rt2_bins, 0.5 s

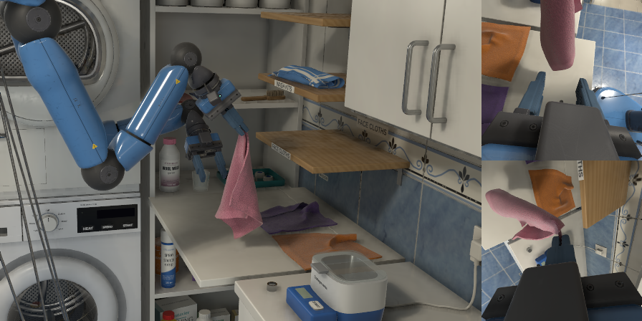R 560 -181 348, 64 -3 -77, 77 -3 64, 3. L 547 -13 186, 7 -76 -64, -100 -1 -9, 51. Base. Camera -9 -1657 677, 35 90 -25, 94 -35 3

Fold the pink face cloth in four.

0 128 128 128 128 128 128 241 128 128 128 128 128 128 118 128 128 128
